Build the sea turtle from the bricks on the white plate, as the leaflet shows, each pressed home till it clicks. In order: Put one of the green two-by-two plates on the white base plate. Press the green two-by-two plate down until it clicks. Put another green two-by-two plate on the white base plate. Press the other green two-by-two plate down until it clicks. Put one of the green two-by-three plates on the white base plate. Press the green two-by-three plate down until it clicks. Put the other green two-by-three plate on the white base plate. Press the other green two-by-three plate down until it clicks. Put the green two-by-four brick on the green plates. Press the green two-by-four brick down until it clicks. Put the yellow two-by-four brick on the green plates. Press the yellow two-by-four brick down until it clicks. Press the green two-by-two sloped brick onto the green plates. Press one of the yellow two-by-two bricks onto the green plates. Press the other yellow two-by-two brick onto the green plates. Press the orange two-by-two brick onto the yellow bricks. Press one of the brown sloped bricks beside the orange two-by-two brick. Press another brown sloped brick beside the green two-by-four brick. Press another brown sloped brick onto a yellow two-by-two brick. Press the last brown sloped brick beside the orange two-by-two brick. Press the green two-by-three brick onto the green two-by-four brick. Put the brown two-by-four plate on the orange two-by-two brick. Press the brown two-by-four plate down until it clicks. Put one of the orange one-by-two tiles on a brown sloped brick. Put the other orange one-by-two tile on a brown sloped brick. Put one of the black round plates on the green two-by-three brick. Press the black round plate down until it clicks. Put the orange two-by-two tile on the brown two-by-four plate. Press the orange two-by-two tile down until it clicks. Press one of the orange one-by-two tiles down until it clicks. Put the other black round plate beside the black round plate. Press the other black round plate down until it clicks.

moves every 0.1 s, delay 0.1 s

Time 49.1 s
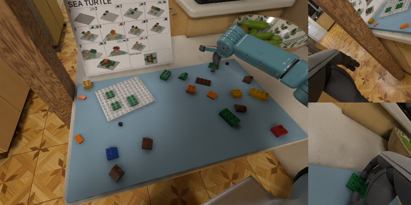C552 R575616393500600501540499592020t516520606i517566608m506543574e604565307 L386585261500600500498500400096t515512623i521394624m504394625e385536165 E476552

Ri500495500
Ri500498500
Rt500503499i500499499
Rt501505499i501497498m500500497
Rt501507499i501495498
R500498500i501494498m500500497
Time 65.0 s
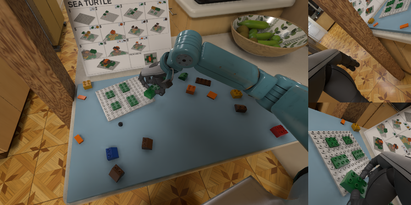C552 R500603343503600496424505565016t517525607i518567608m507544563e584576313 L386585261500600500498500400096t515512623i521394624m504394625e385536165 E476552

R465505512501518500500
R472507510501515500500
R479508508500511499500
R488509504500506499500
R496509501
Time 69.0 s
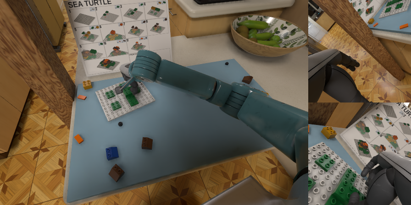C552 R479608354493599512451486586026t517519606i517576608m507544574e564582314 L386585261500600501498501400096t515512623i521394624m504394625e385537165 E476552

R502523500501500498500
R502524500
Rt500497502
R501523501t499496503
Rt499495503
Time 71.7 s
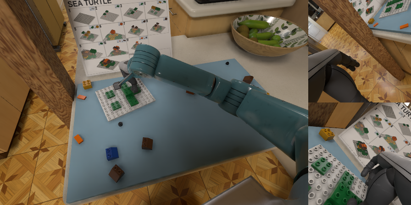C552 R478605356493599512451486586035t516510609i517576608m507544574e563580315 L386584261500600501498501400096t515512623i521394624m504394625e385536165 E476552

R497507504t500508497
R499507501t500506498
R501508499
R501510499501500500500t501501500
R502514499501500499500
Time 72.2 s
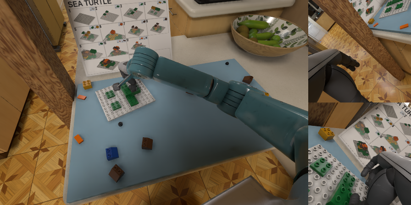C552 R477607357492599512451485586027t516518606i517576608m507544574e562581314 L386584261500600501498501400096t515512623i521394624m504394625e385536165 E476552

R502517498
R502520498
R502523498
R502523499t500496502
R502523499500500498500t501495503
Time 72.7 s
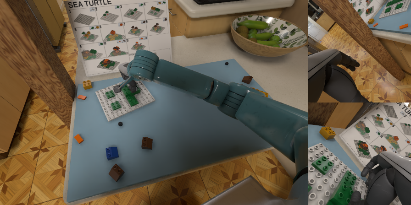C552 R477608357492599513451485586023t516522605i517576608m507544574e563582314 L386584261500600501498501400096t515512623i521394624m504394625e385537165 E476552

Rt501493503
R502523500
Rt501491503
Rt501491503
R502521500t501490503
R501511501500501499500t502489503
R500500502500501500500t502489503
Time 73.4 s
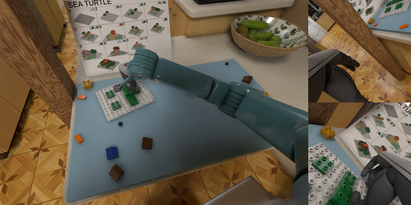C552 R477608357493599512451486586023t516522606i517576608m507544574e562582314 L386584261500600501498501400096t515512623i521394624m504394625e385537165 E476552

R505493501501502500500t502489502
R514489498501504500500
R532489497500508500500t499502499e524496500
R547493496499512500500t498506498
R557496495499515499500t498507498
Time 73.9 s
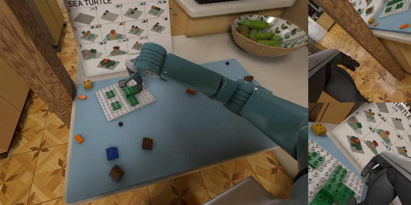C552 R487603356494599512459487590032t518512608i517576608m507544574e567580314 L386584261500600501498501400096t515512623i521394624m504394625e385536164 E476552

R560497494498516499500
R561498493498516499500
R561499494497516499500e545491487
R561499494497516499500
R561499494498516499500
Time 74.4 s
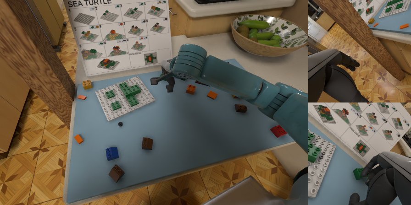C552 R518602353498600510486490598027t516518606i517576608m507544574e589579309 L386584261500600501498501400096t515512623i521394624m504394625e385536165 E476552

R561500494498516499500
R561500494497516500500
R561501494497516500500e545463477
R561501494498516500500e544453475
R561501494498516500500e538441475
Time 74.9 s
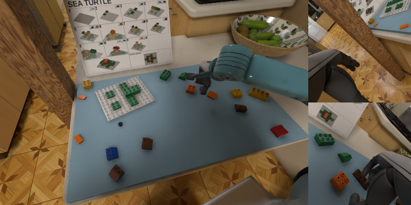C552 R551602349500600506515494599027t516518606i517576608m507544574e614566297 L386584261500600501498501400096t515512623i521394624m504394625e385536165 E476552

R560501494497515500500
R560501495498515500500
R559502495498515500500e506416481
R555502495498514500500
R549502495498513500500
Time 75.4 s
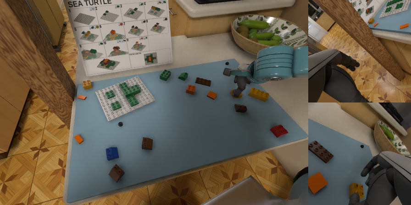C552 R582603346501600502541498591027t516518606i517576608m507544574e627526286 L386585261500600501498501400096t515512623i521394624m504394625e385536165 E476552

R541503496499511500500
R532503497499508500500
R523504498499506500500
R515504499500504500500
R508503499500502500500
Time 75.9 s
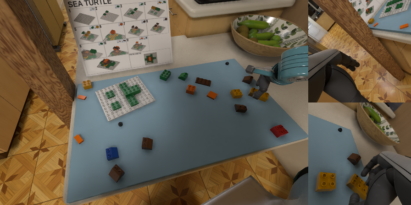C552 R601605344500600500556500583027t516518606i517576608m507544574e626512279 L386585261500600500498500400096t515512623i521394624m504394625e385536165 E476552

hold
hold
hold
R505502503
R512505506
R515511507
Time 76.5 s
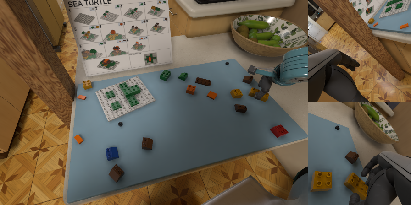C552 R602605344500600500556500583027t516518606i517576608m507544574e626512279 L386585261500600500498500400096t515512623i521394624m504394625e385536165 E476552

R514515506
R508516504
R503513502500500499500
R500508500
hold
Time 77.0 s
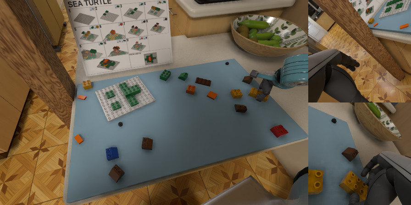C552 R607612347500600500556500583027t516518606i517576608m507544574e626517281 L386585261500600500498500400096t515512623i521394624m504394625e385536165 E476552

hold
Rt501502500i500497499
Rt501505500i500495499
Ri500495500
Ri500495500
Ri501495500
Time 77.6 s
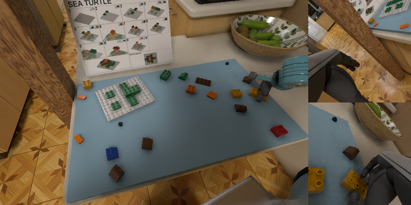C552 R607613346501600500556500583020t517522606i517571608m507544574e627517281 L386585261500600500498500400096t515512623i521394624m504394625e385536165 E476552

Rt500501500i501495500
Rt499496500i500495500
Rt499500500i500499500
Rt500505499i500497498m500500498
Rt501509498i501495497m500500497
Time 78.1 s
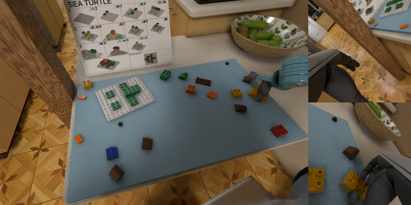C552 R607613347501600500556500583019t516521606i517566608m507544574e627517281 L386585261500600500498500400096t515512623i521394624m504394625e385536165 E476552

R500499500t501508498i501493497m500500497
R500496500t501508498i502491497m500500497
R500492500m500500497
R500488500t500508497m500500497
R500485500m500500497
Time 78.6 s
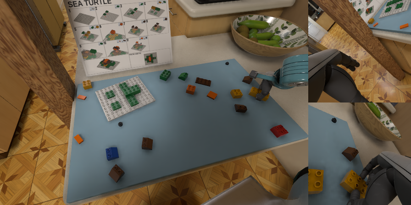C552 R607610346501600500556500583016t517524607i518566608m507544569e626515280 L386585261500600500498500400096t515512623i521394624m504394625e385536165 E476552

R500486500
R500489500m500500497
hold
R500498500m500500497
hold
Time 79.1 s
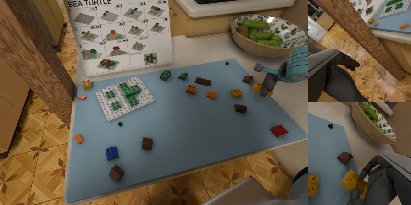C552 R607605346501600500556500583016t517525607i518567608m507544566e625511279 L386585261500600500498500400096t515512623i521394624m504394625e385536165 E476552

hold
R490496500500498500500m500501499
R478492499500495500500
R462492498500491500500
R449493498500488500500
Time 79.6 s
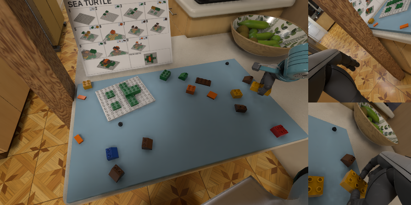C552 R603603346501600500553500585016t517525607i518567608m507545563e625511279 L386585261500600500498500400096t515512623i521394624m504394625e385536165 E476552

R441494498499487500500
R439495498499487500500
R441497498500487501500
R447498498500488501500
R447499498500488500500e482595519
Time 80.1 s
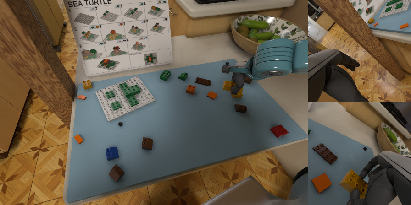C552 R571600345501600500530500595016t517525607i518567608m507545563e626541289 L386585261500600500498500400096t515512623i521394624m504394625e385536165 E476552

R442499497500487500500e464587525
R436498497500486500500e452567531
R436498497499486500500e448548531
R436499498500486500500e446534529
R437500498500486500500e447524526
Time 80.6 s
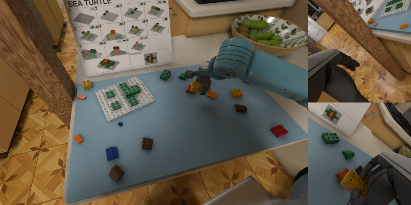C552 R539599344501600499507501600016t517525607i518567608m507545563e602574303 L386584261500600500498500400096t515512623i521394624m504394625e385536165 E476552

R437500497500486501500
R437500497500486501500
R438500497500486500500
R438500497500486500500
R439501497500486501500
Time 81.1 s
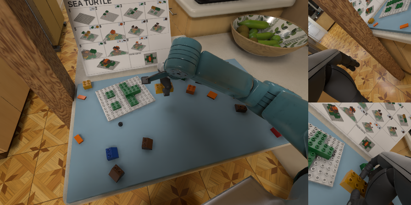C552 R509599343502600499483501599016t517525607i518567608m507545563e579580312 L386584261500600500498500400096t515512623i521394624m504394625e385536165 E476552

R440502497500486501500
R444502498500488501500e458495505
R449502498500489501500e463493504
R456503498500490501500
R462505499500491501500
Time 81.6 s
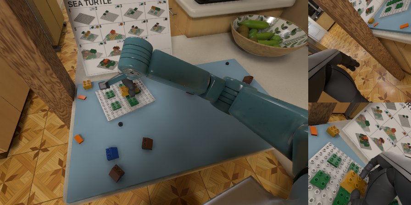C552 R479600341502600499461502592016t517525607i518567608m507545563e555579316 L386584261500600500498500400096t515512623i521394624m504394625e385536165 E476552

R473509500500494501500
R486515500500497501500
R496517499
R500514500
R500509500500500500500
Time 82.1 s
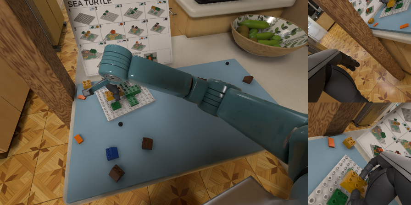C552 R466605341502600499452502588016t517525607i518567608m507545563e547579314 L386584261500600500498500400096t515512623i521394624m504394625e385536165 E476552

R500505500
hold
hold
hold
R501500501
R502501502
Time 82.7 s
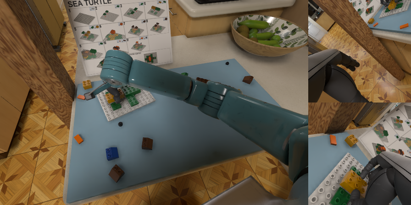C552 R467608341502600499452502588016t517525607i518567608m507545563e548580313 L386584261500600500498500400096t515512623i521394624m504394625e385536165 E476552

R502501502
R502501502
R501502501
R501503500
R501503500
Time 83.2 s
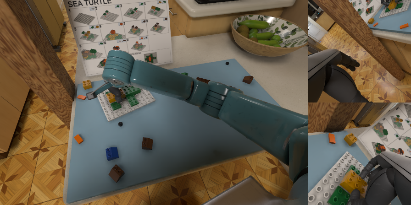C552 R467609342502600499452502588016t517525607i518567608m507545563e549580313 L386584261500600500498500400096t515512623i521394624m504394625e385536165 E476552

R500503500
R500503500
R500504500
R501503500
R501503500
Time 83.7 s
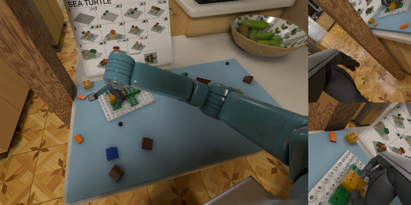C552 R467610342501600499452502588016t517525607i518567608m507545563e549581313 L386584261500600500498500400096t515512623i521394624m504394625e385536165 E476552

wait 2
R500501500t500504498i500495498
R500500500t500500501i500499500
Rt500499500i500501500
R500498500t500498500i500502500
R500493501t500497500i500502500
R500488502501500501500t500496500i500503499
R496488507505499503500t499494500i499507500m500499504
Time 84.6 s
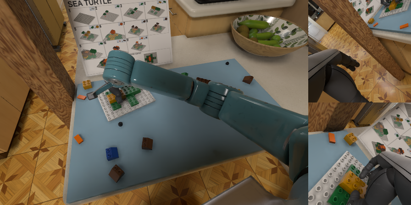C552 R467607342501600499452501588021t517522607i518570608m507545563e549580314 L386584261500600500498500400096t515512623i521394624m504394625e385536165 E476552

R493492512509499506500t499496499m500498507
R493499513509499506500i499504500m500498508
R495503509507499504500m500500506
R497505505504499502500m500501504
R499506502m500501503
